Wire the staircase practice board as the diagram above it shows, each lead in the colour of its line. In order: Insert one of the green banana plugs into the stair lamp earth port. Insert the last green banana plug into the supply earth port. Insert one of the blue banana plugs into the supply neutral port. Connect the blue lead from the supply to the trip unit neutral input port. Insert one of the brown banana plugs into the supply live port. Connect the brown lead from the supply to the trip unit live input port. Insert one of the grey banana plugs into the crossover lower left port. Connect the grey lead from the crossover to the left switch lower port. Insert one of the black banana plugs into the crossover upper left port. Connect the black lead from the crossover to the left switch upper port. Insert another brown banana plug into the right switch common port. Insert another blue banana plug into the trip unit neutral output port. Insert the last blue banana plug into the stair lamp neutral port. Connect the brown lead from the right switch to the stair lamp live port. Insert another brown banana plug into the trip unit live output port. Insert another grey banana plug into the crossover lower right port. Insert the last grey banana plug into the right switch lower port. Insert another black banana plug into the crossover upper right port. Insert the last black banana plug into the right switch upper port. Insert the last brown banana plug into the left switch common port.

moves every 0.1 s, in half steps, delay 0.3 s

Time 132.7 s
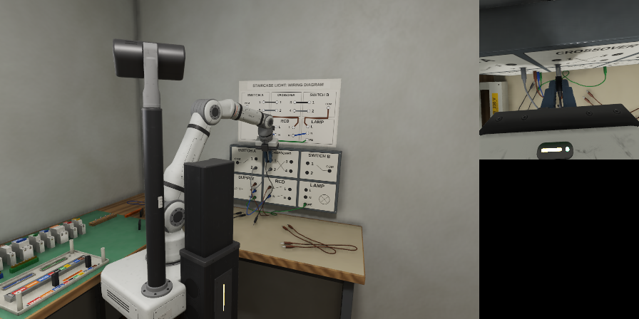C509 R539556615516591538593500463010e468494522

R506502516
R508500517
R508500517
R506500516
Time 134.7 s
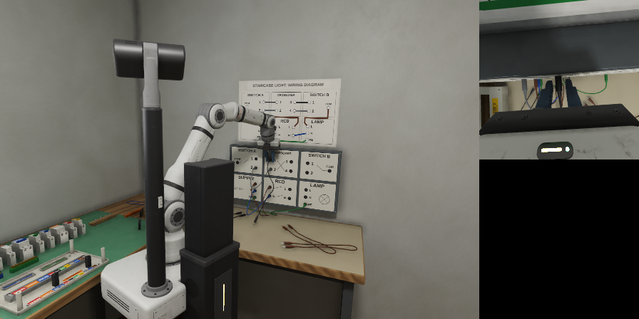C509 R541556621515591539594500465022e472497528

R495482487
R487468467494500504500
R478456443487500505500
R467450414479500508500
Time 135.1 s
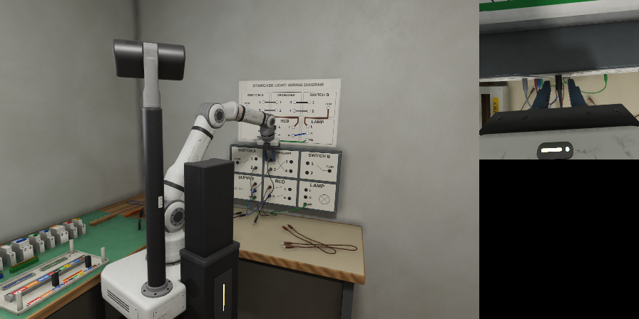C509 R541555621515591539594500465031e472497527

R457448394471502511500
R456454391470502513500
R461464403470502513500
R472474427478502510500
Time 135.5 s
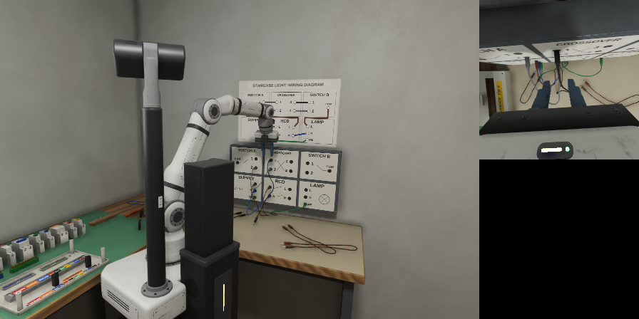C509 R535545606511595528594500465031e468493521

R483484457486500507500
R491492481492500503500
R498498495
hold
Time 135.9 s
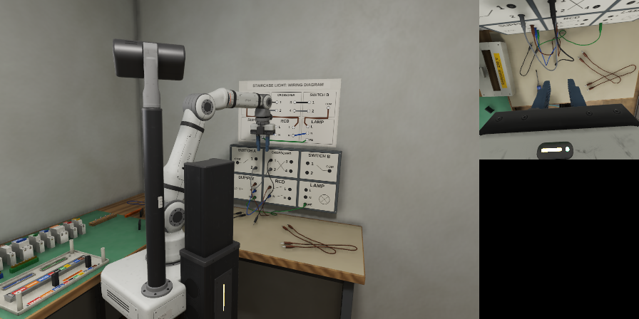C509 R528538587504599511593500463031e463489514

hold
R496510498499492497500
R493524492499480493500
R483546483500464487500
R478566476498448479500
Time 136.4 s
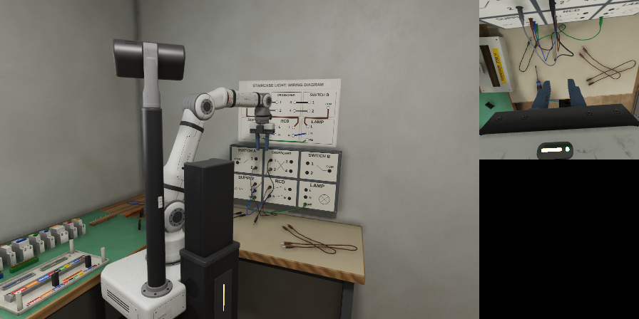C509 R527538586503600508593500463031e462489513

R471584471497434474500
R470594469492426470500
R470598470487424465500
R472600476484426464500
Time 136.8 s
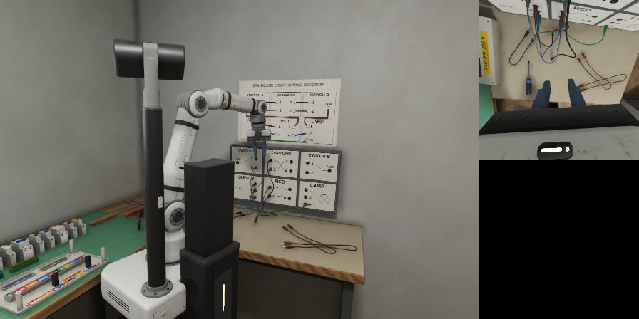C509 R524548583511599509599490489031e456487508

R473600481480428462500
R475600486476430460500
R478598490472432461500
R480596495470432464500
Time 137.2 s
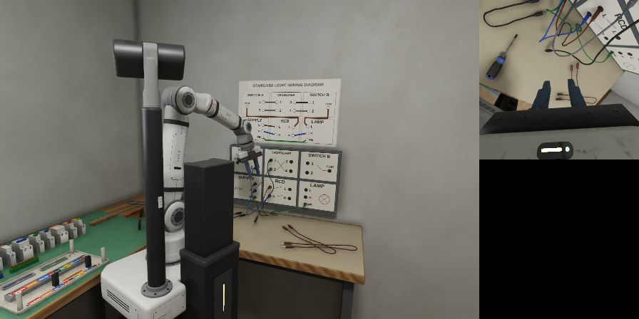C509 R518569577530595512584468544031e447484499

R484590506470432469500
R490584513469432472500
R494578522469430477500
R498574528470430479500
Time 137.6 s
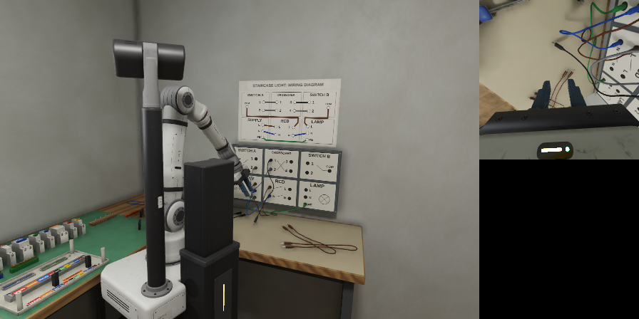C509 R513591574550586515538463585031e446484501

R504568529472436480500
R509562528475444482500
R516552527483460485500
R522540524489474490500
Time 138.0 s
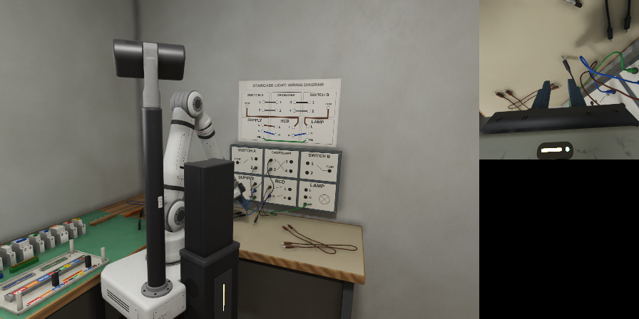C509 R512609578555580524484482597031e453488515

R521524516495488496500
R517510510
R509502504
hold
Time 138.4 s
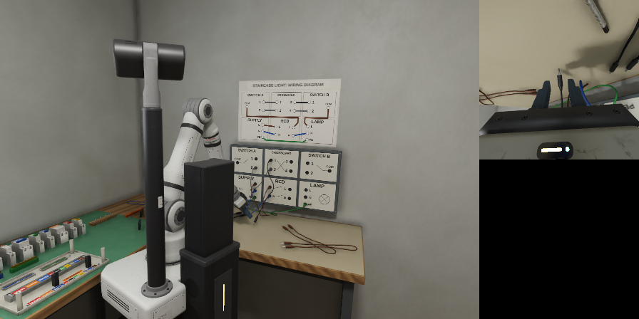C509 R515621584555578530453500588031e461494527

hold
R505502504
R510506507501500498500
R518510508
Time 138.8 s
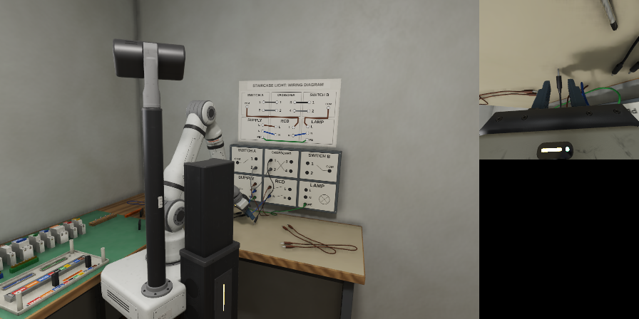C509 R517622585555578530452500588031e462495529

R524512511503500499500
R525514512
R523512513
R515508509
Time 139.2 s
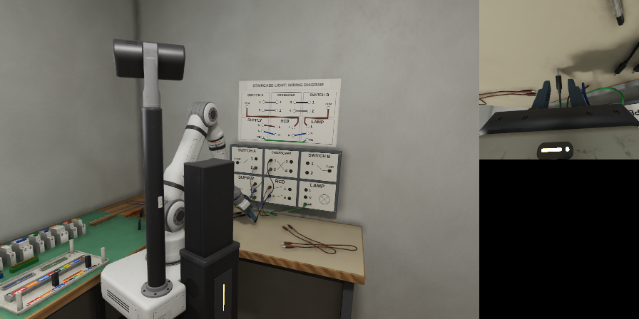C509 R520624587556577531452500588031e464496531

R511506505
hold
hold
R500500500500500500469
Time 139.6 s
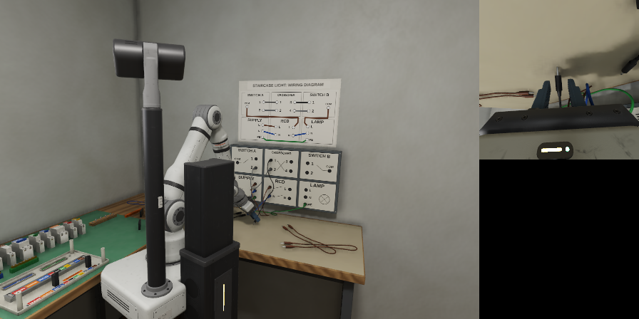C509 R524627589556577531452499588031e468499534

hold
hold
hold
hold
hold
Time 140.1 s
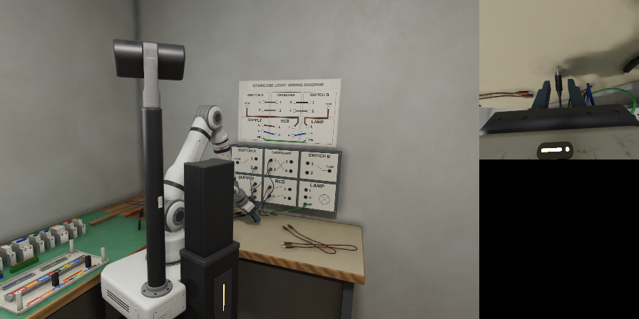C509 R525627590556577531452499588028e468499534

hold
hold
R498492499
R495484497
R488466492502504501500
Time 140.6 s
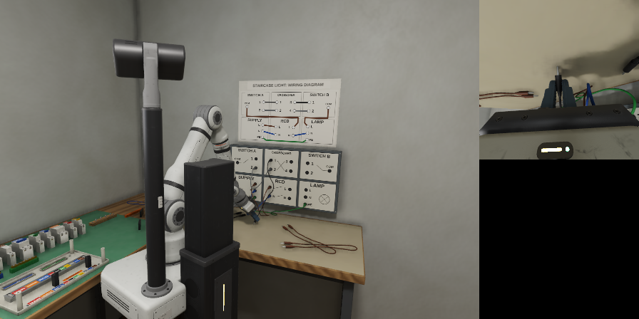C509 R525627590556577531452499588010e468499534

R483450485504510502500
R472434474508524506500
R464424468513536510500
R459420474520546518500
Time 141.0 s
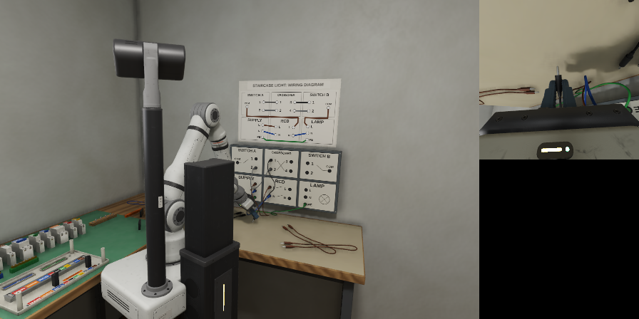C509 R523621588556577531454498589010e466497531

R458422487528554524500
R458426509537558530500
R458430529542558533500
R461430541543558535500
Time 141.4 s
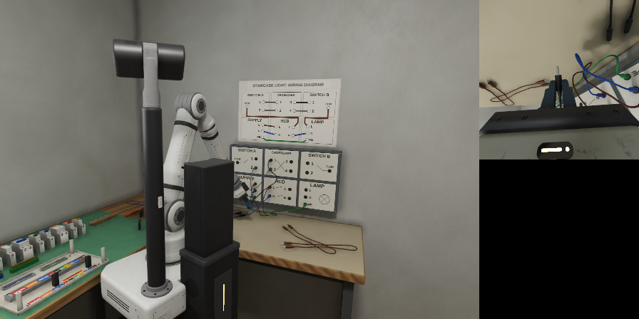C509 R515605583556579524482483597010e455489517

R463432547542560537500
R472434546539560540500
R481436546536560541500
R499440546532562541500
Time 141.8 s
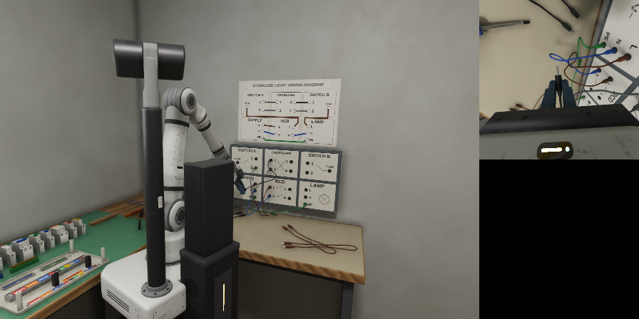C509 R506589589546584527531456584010e447485505

R515442544528564539500
R528444544525564540500
R533444542523566541500
R536446541519566540500
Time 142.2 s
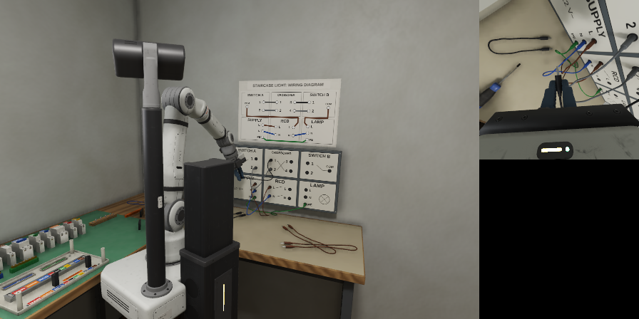C509 R504575599533589531577456546010e446485504

R537448544515564538500
R536456545513556535500
R532466546510546527500
R525482545505532518500
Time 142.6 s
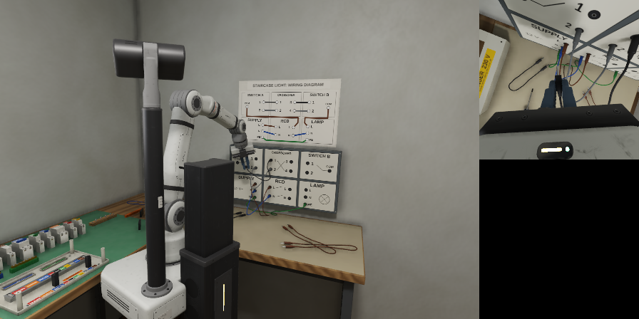C509 R511563608520592532598480495010e451486510

R519494540502518510500
R513502528
R508502517
hold
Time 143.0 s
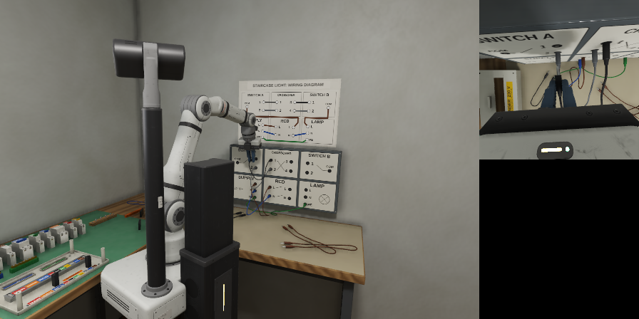C509 R517557618513594532594499465010e459490520

hold
hold
hold
hold
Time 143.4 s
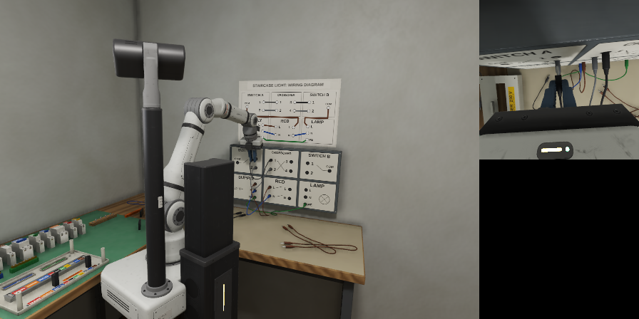C509 R518557621513594532593500464010e461493524

R502500505503500499500
R502500510
R504502515504502500500
R505502518
R508500517503500499500
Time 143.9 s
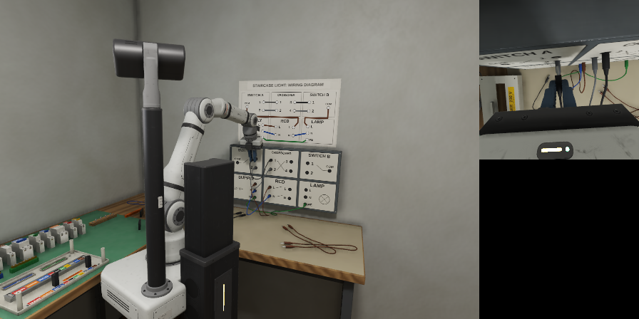C509 R519557622513594533593500464010e461492524

R508500517
R506500516
R508498517
R508500521
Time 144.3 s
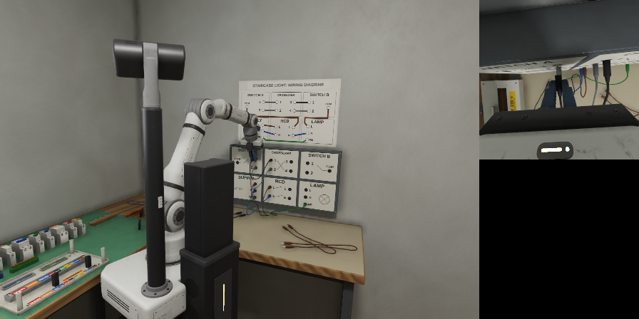C509 R520557625514593535593500463010e462494526

R510500522
R510500522
R511500525
R511500525
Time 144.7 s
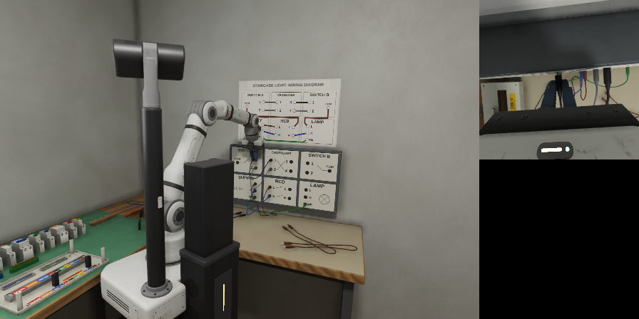C509 R521557628513593534593500463010e464495529

hold
hold
R512500527
R513500530
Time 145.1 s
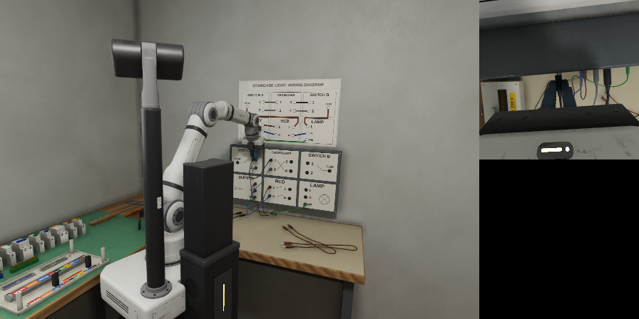C509 R521557628512594533593501463010e465496530

R513500530
R512498527
hold
hold
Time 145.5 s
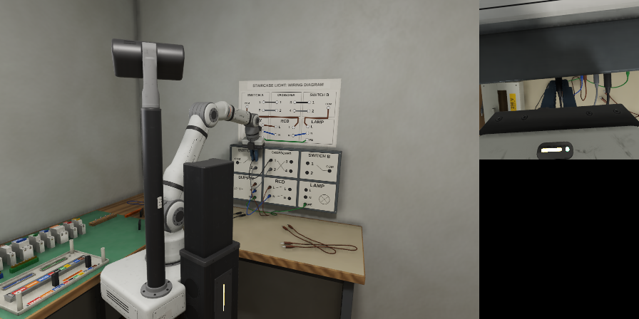C509 R521557629512594533593500463011e465497531

hold
R506498511
R500500500506500496512
R497498497
